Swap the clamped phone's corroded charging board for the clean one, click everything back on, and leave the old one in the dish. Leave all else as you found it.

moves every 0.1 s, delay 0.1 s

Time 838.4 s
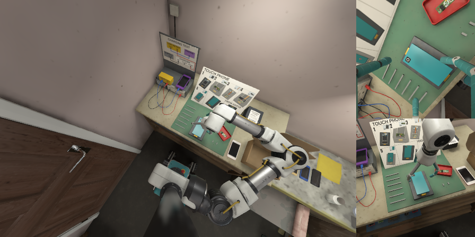C569 R544700322501591541451536421121t500434700i558534700m442533700e625638259

R498477497517500499500
hold
hold
hold
hold
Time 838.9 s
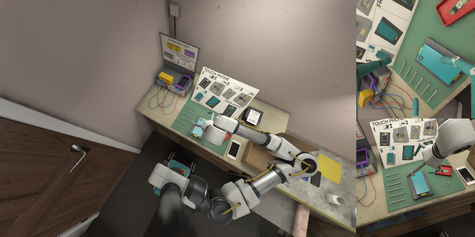C569 R544694323502584554452548427120t500434700i558533700m442533700e626635256

hold
hold
hold
hold
hold
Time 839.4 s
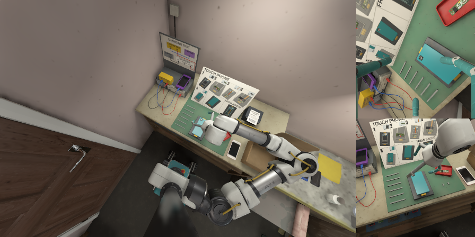C569 R544694323502584554452548427120t500434700i558533700m442533700e626635256

hold
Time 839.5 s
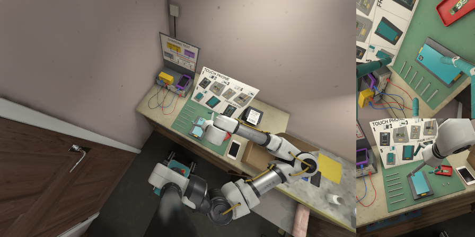C569 R544694323502584554452548427120t500434700i558533700m442533700e626635256

hold
hold
hold
hold
hold
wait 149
done
